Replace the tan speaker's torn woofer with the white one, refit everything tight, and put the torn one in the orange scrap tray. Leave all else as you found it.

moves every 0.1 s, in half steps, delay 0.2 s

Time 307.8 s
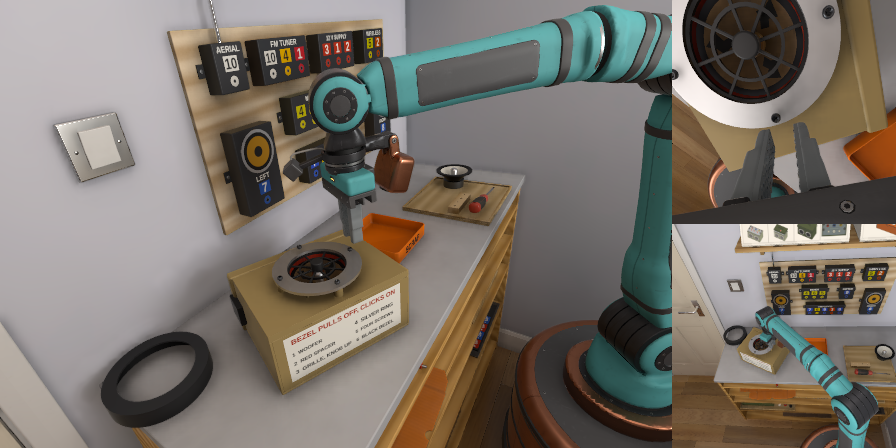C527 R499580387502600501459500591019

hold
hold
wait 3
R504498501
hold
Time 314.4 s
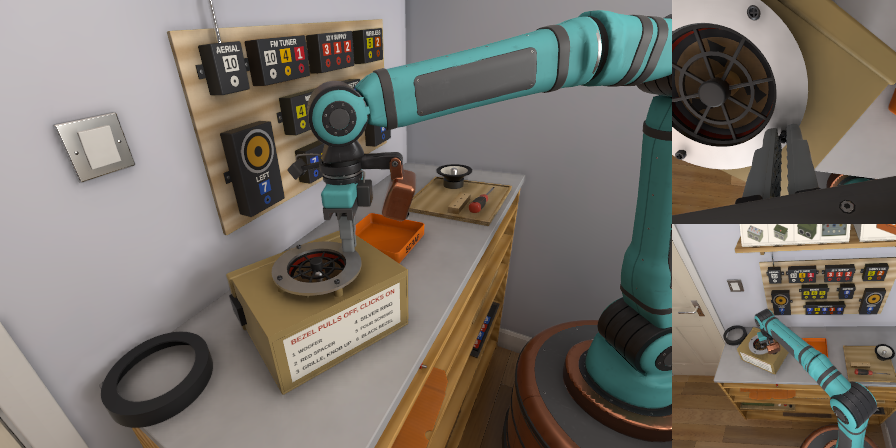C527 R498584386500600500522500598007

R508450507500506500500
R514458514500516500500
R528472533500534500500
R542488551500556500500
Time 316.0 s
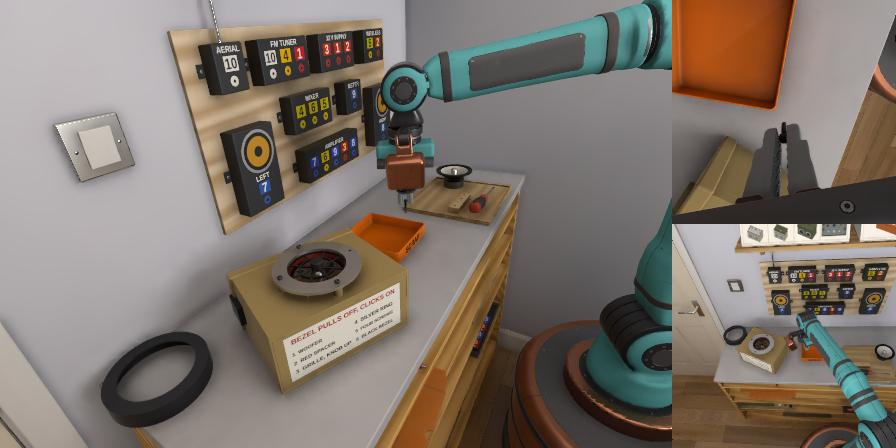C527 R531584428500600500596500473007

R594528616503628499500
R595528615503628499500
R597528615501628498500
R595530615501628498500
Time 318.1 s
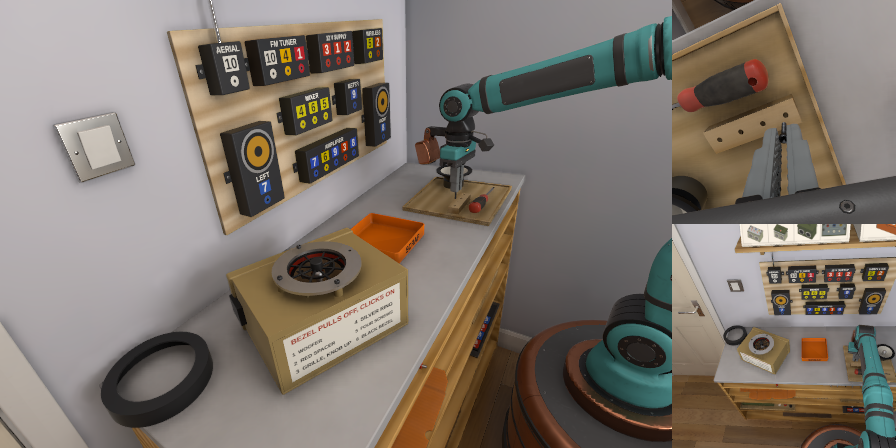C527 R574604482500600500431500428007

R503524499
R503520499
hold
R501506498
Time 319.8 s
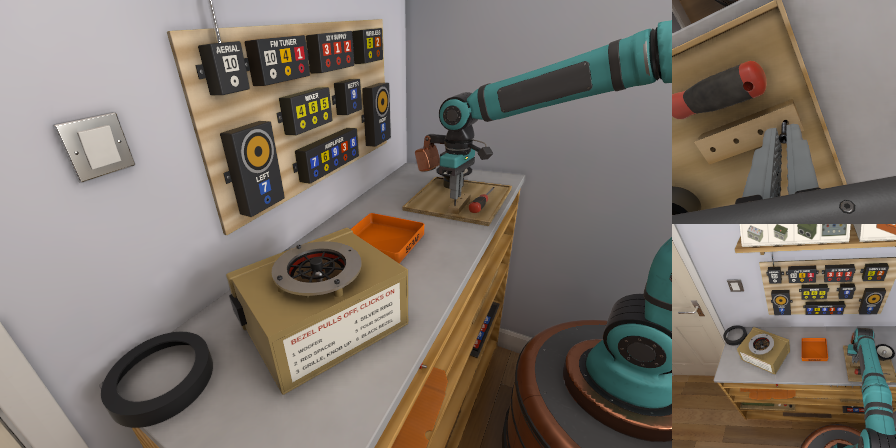C527 R574609482500600500431500428007

hold
R501502498
R501502496
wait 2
R503502497
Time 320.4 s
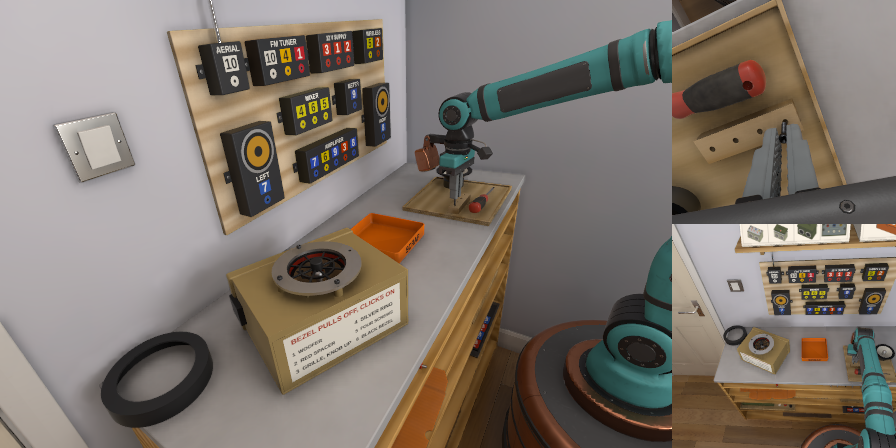C527 R574609482500600500431500428007

hold
R504502500
hold
R504502501
hold
R501502503
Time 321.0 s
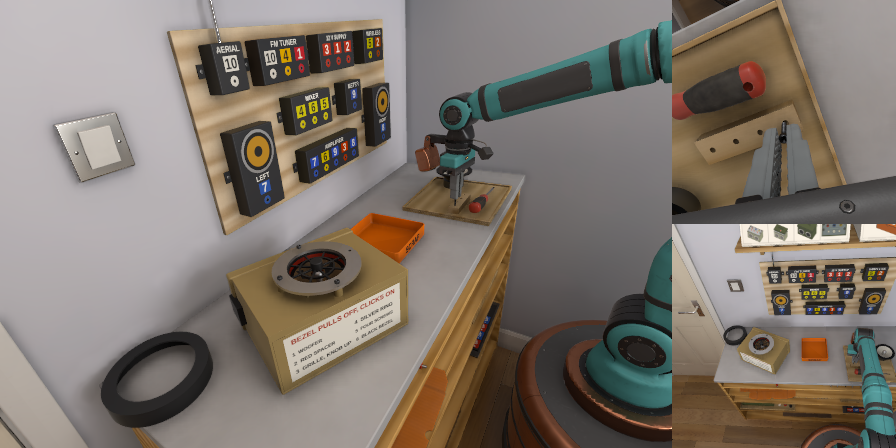C527 R574609482500600500431500428007

R499502502
hold
R498502499
R499502497
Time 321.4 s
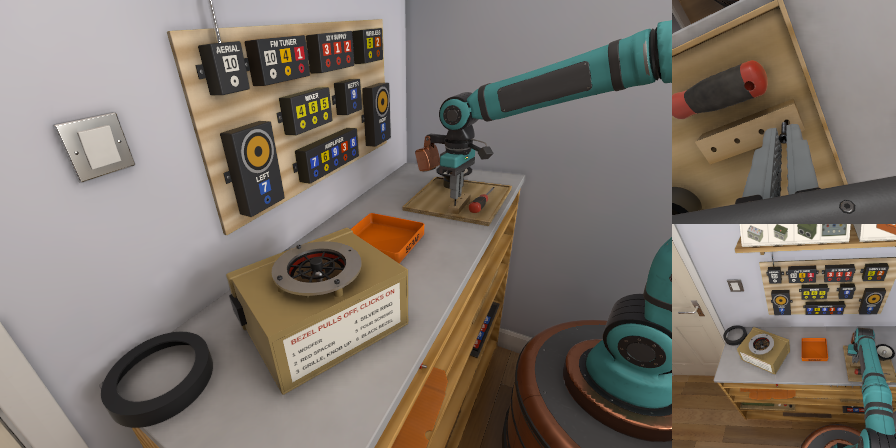C527 R574609482500600500431500428007

R501502496
R501504496
R503506497
hold
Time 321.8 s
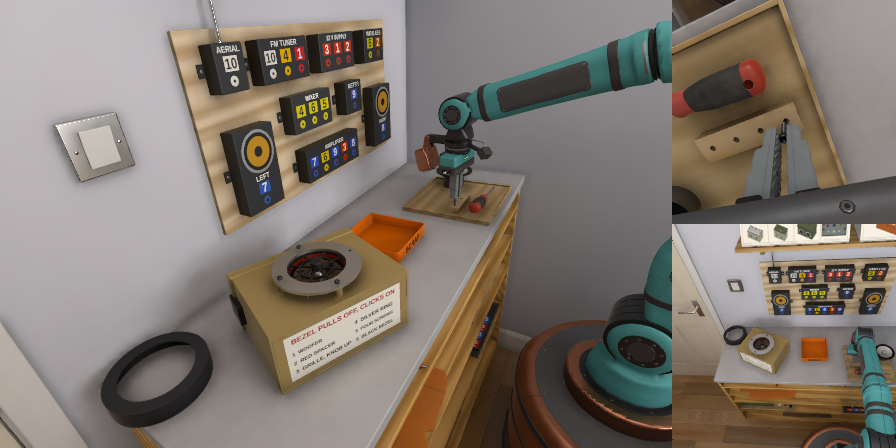C527 R574609482500600500431500428007

hold
R501504498
R501502498
hold
R500502500
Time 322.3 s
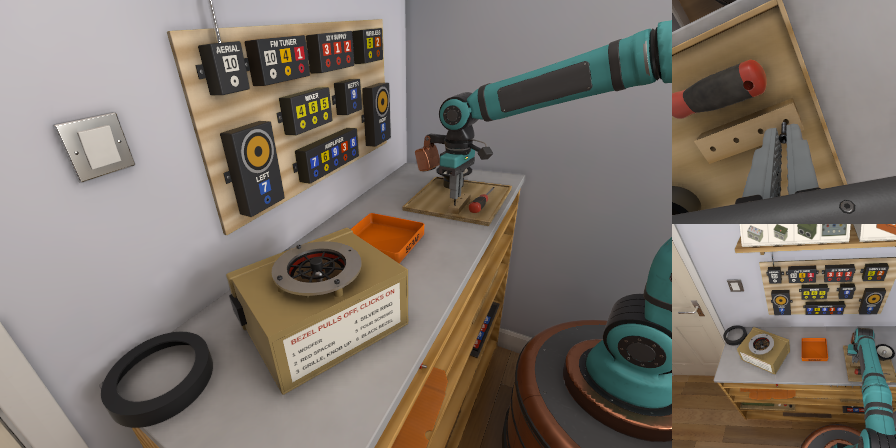C527 R574609482500600500431500428007

R498502499
R499502497
R500502496
hold
R502502494
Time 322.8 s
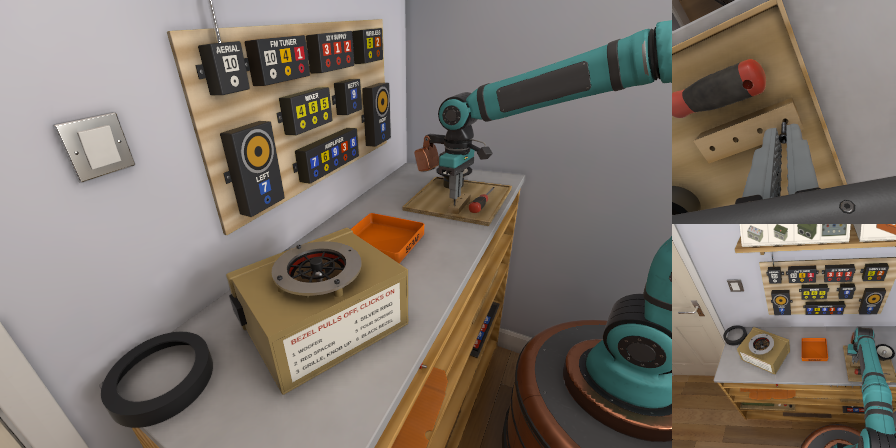C527 R574609482500600500431500428007

R504502495
R506498496
R507496498
R506498500
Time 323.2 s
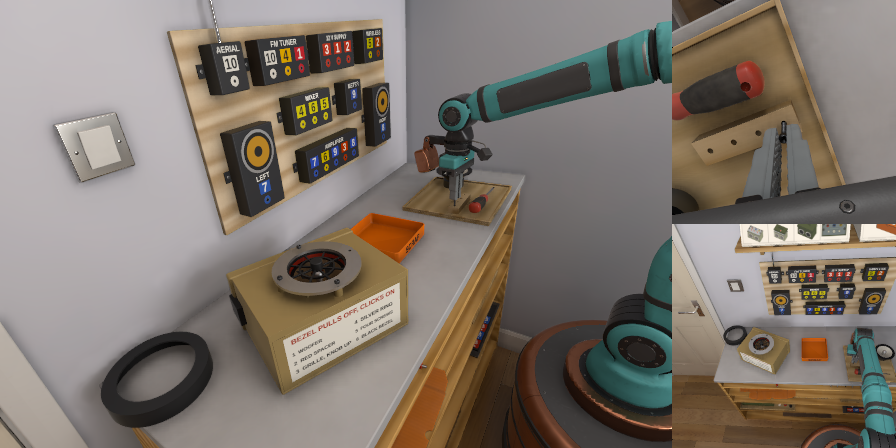C527 R574609481500600500431500428007

R504498501
R503498503
R500498504
hold
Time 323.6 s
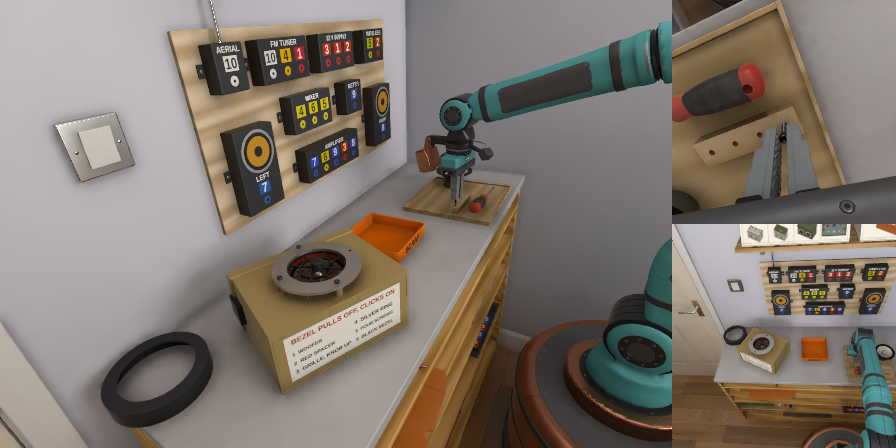C527 R574609481500600500431500428007

R499498504
R497498501
hold
R499498497
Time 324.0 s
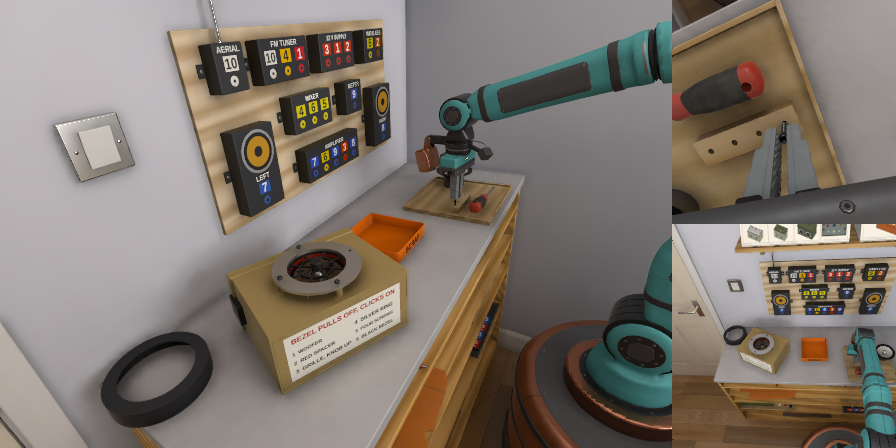C527 R574609482500600500431500428007

R501498496
R501500496
R503502497
hold
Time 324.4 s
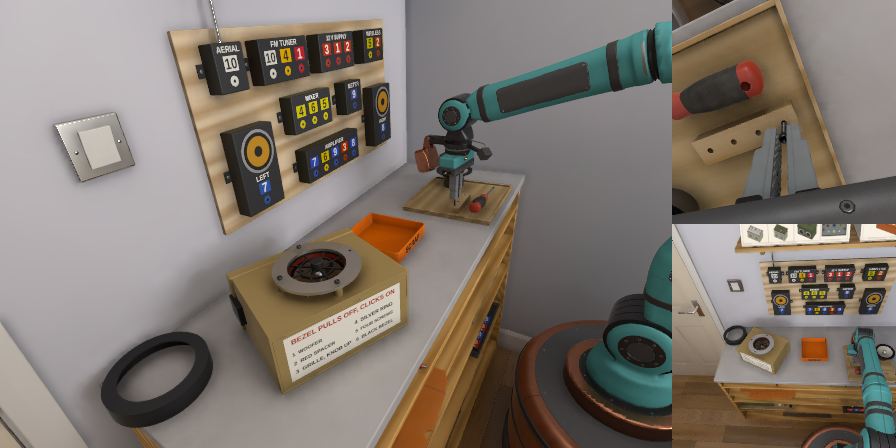C527 R574609482500600500431500428007

hold
hold
hold
hold
R501498496
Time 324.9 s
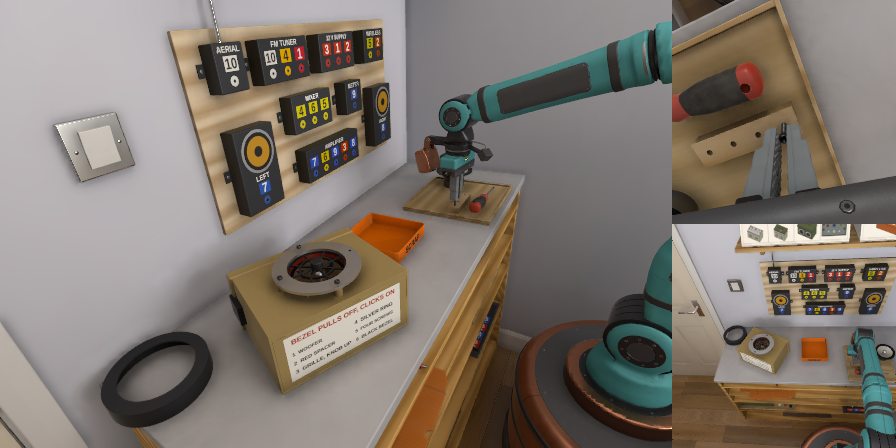C527 R574610482500600500431500428007

R500498496
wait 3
R501504498
R501510498
R501516498
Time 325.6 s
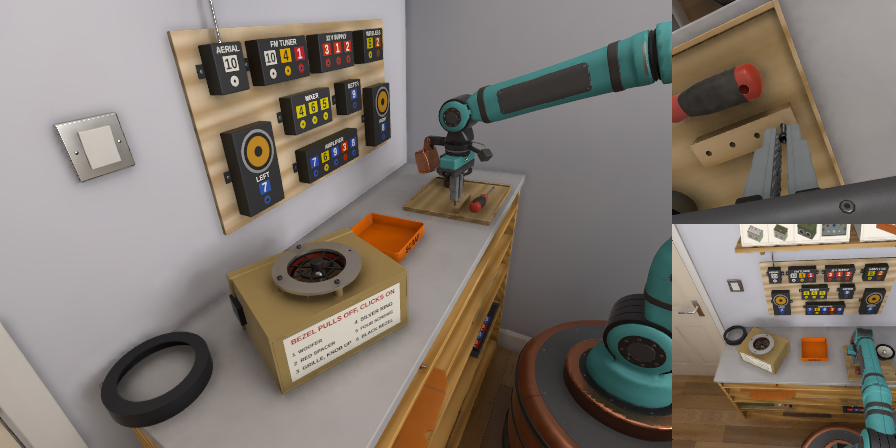C527 R574610481500600500431500428007

R501518498
hold
hold
hold
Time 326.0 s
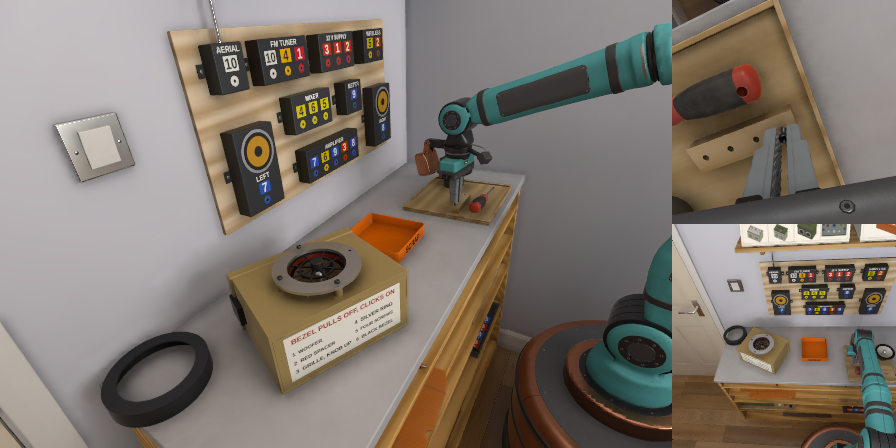C527 R574612481500600500431500428007

hold
R503498499500500500511
hold
hold
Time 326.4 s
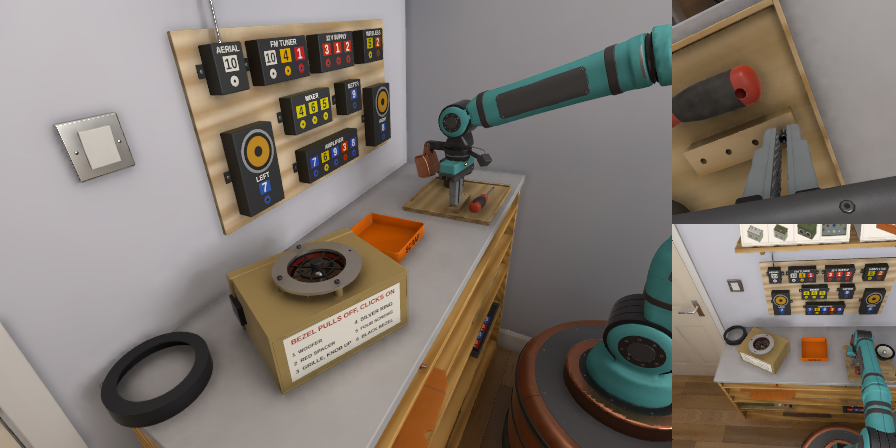C527 R574613481500600500431500428007

R501498498
hold
hold
hold
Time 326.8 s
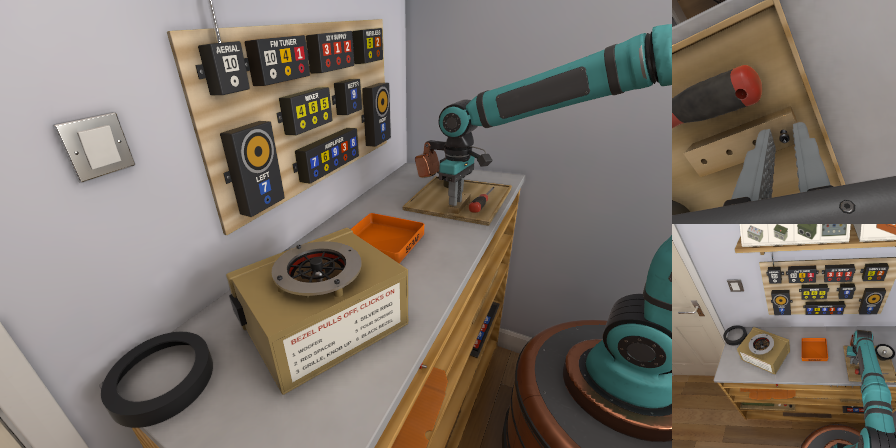C527 R574613481500600500431500428018

hold
hold
hold
hold
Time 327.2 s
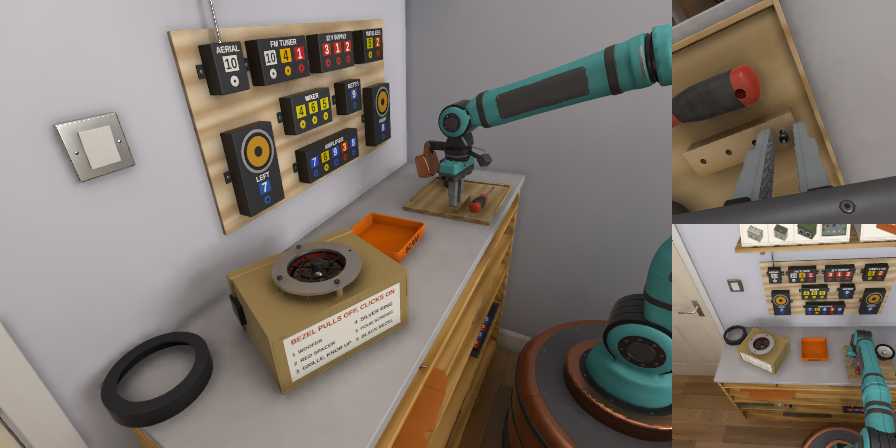C527 R574613481500600500431500428018

hold
hold
hold
R503482499
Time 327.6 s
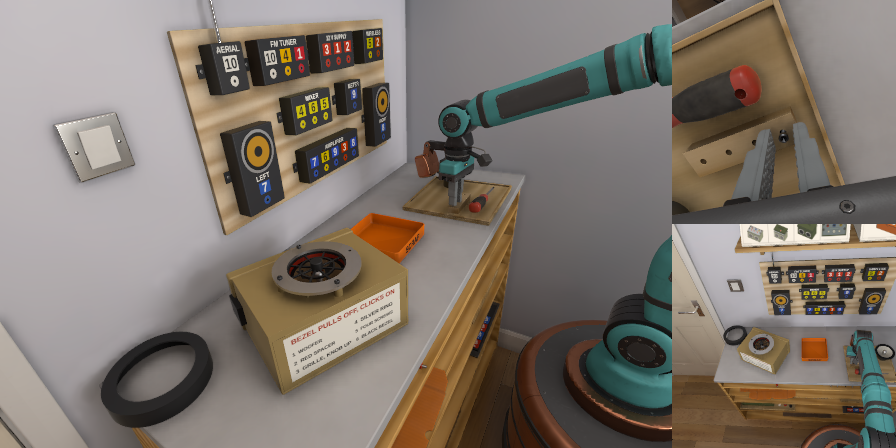C527 R574613481500600500431500428018

R499468497
R490454487500506500500
R476450473500512500500
R455452450500524500500
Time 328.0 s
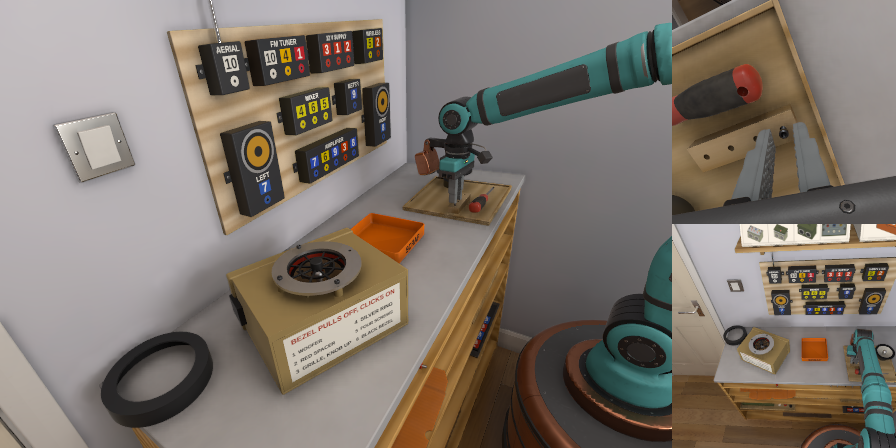C527 R574610481500600500431500428018

R434454427500534500500
R419458410500542500500
R410458400499546502500
R405460396499548502500
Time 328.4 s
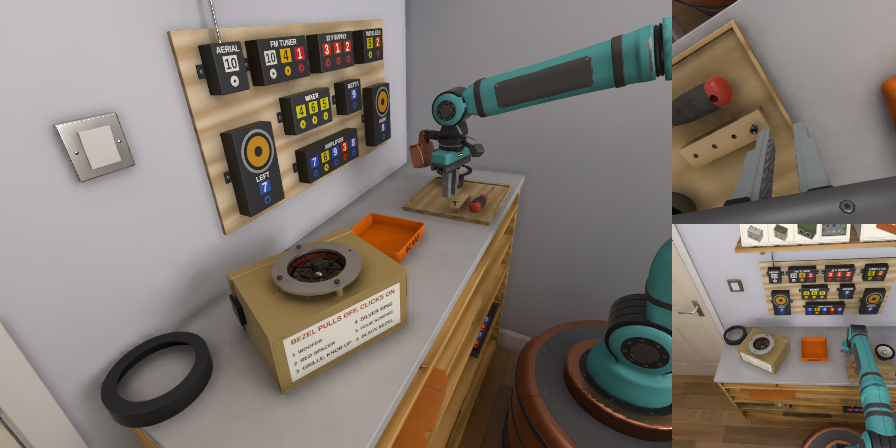C527 R566603473501600500422500438018

R404462394499550502500
R402462393500550500500
R402462393500552500500
R402462393497550501500
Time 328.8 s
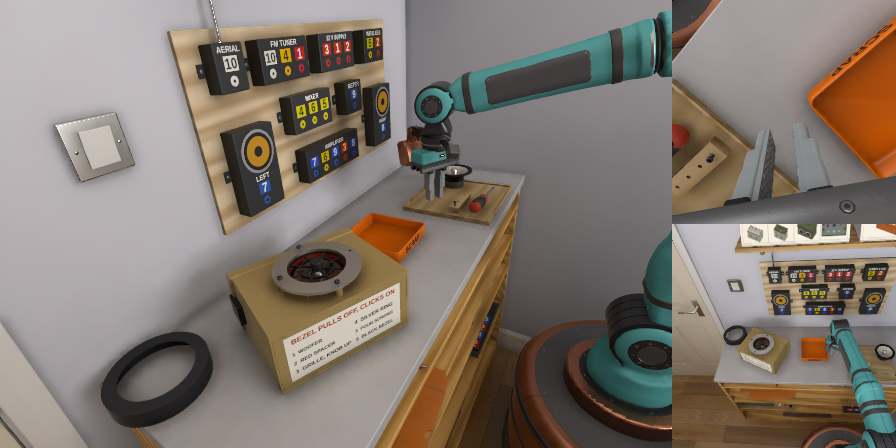C527 R551597457500600501408500461018

R402462393499550502500
R404462394497550501500
R404462394497550501500
R402462395497550501500
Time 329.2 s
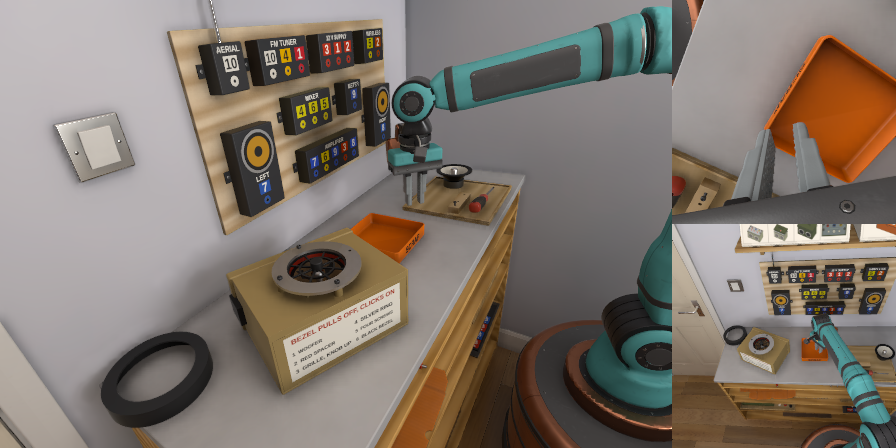C527 R536591441500600501401500487018

R402462395499550502500
R402466393500552500500
R402468393500552500500
R402474393498552499500
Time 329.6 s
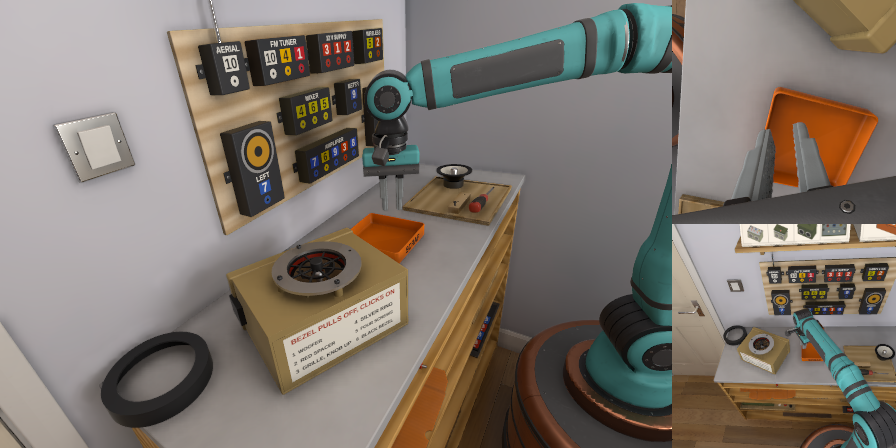C527 R520585424500600500401500515018

R402480393497550501500
R401486392499550502500
R401490392499552502500
R401492392499552502500
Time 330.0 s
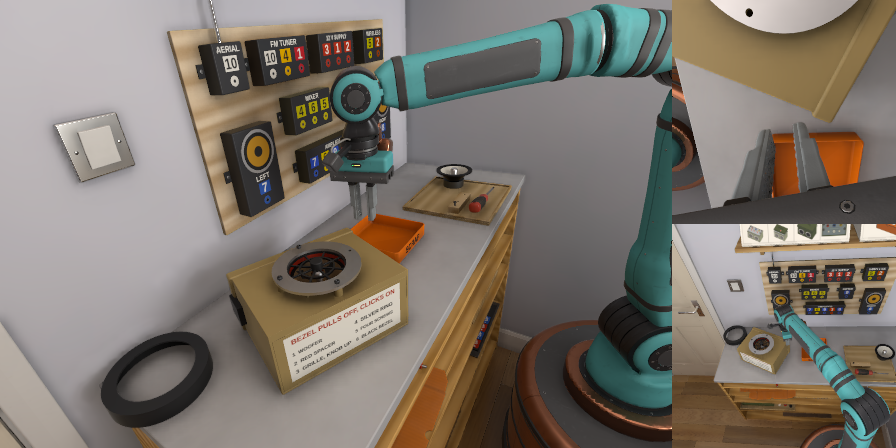C527 R504582407500600501409500542018

R402492393497552501500
R402492393497552501500
R402492395497550501500
R406494399500548500500
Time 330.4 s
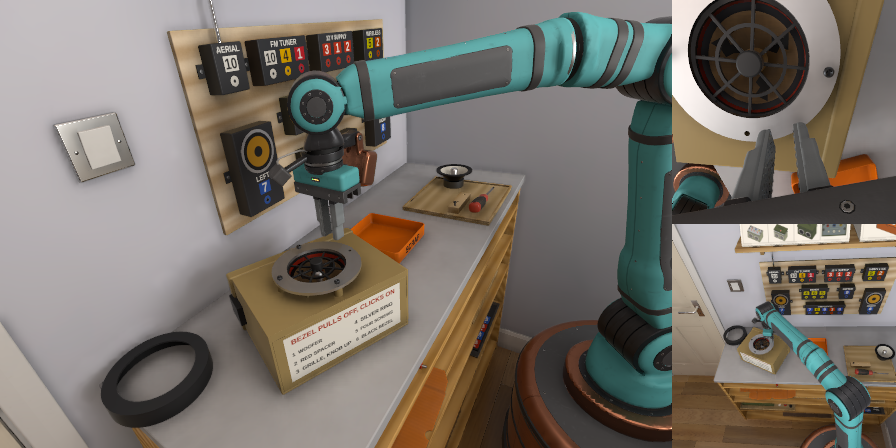C527 R488580390500600501425500566018

R414494406500546500500
R429494423499538502500
R449494444497528501500
R471496465497516501500
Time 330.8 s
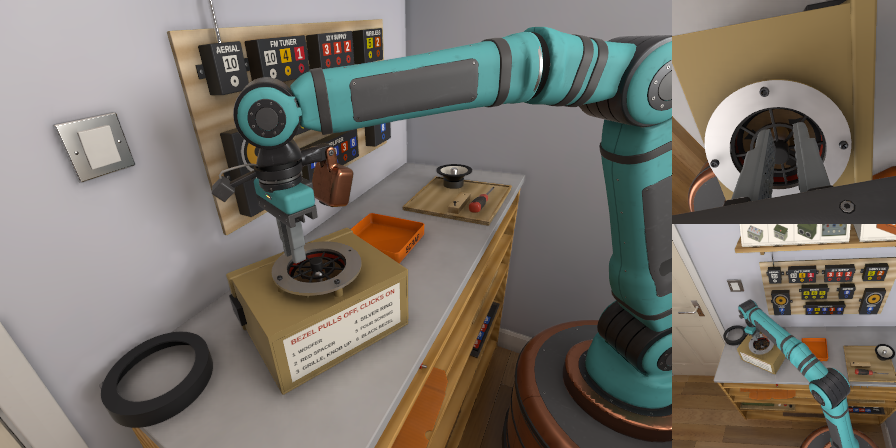C527 R473580374500600501445500584018

hold
hold
hold
hold
